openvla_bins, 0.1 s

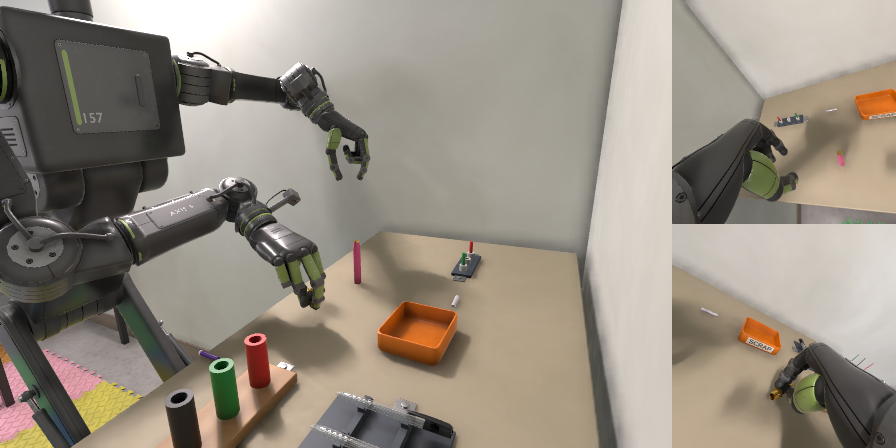R -37 119 619, 33 94 8, 62 -15 -77, 0, tips -2 46 119, 20 49 122, 6 61 128, -10 43 56, -22 42 51. L 29 -106 807, 3 99 11, -100 2 10, 17, tips 15 -25 124, 15 -69 125, 6 -44 74, -10 -40 66, -22 -39 60. Base. Camera 1087, -4 -96 -27

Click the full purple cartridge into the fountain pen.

128 134 130 128 128 128 0 128 128 128 128 128 128 128 128 128 128 128 128 128 128 128 128 128 128 128 128 128 43 128 128 128 128 128 128 128 128 128 128 128 128 128 128 128 128 128 128
